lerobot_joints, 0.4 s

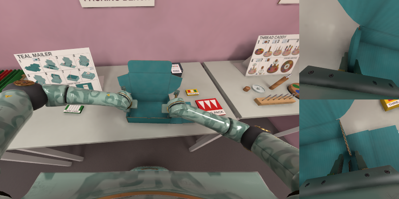R joints 43 31 -68 110 48 -101 100, 471 -123 829, 51 -1 -86, -1 -100 1, 36. L joints 80 30 -110 102 62 -75 111, 495 123 821, 42 -1 -91, -2 -100 0, 9. Torso joints 346. Base. Head 0 53. Camera 138 0 1374, 60 0 -80, 0 -100 0
{"right_j1.pos": 42.7, "right_j2.pos": 30.9, "right_j3.pos": -67.6, "right_j4.pos": 109.9, "right_j5.pos": 47.8, "right_j6.pos": -101.2, "right_j7.pos": 99.9, "right_grip.pos": 32, "left_j1.pos": 80.1, "left_j2.pos": 29.9, "left_j3.pos": -110.2, "left_j4.pos": 101.8, "left_j5.pos": 61.8, "left_j6.pos": -74.9, "left_j7.pos": 111.0, "left_grip.pos": 8, "t1.pos": 345.9, "forward.pos": 0.0, "left.pos": 0.0, "turn_left.pos": 0.0, "pan.pos": -0.1, "tilt.pos": 53.0}

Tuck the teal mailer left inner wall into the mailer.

{"right_j1.pos": 44.7, "right_j2.pos": 32.0, "right_j3.pos": -62.5, "right_j4.pos": 117.9, "right_j5.pos": 64.7, "right_j6.pos": -116.6, "right_j7.pos": 105.9, "right_grip.pos": 23, "left_j1.pos": 79.9, "left_j2.pos": 29.8, "left_j3.pos": -110.2, "left_j4.pos": 101.9, "left_j5.pos": 61.4, "left_j6.pos": -75.4, "left_j7.pos": 111.7, "left_grip.pos": 0, "t1.pos": 346.5, "forward.pos": 0.0, "left.pos": 0.0, "turn_left.pos": 0.0, "pan.pos": -0.2, "tilt.pos": 53.1}
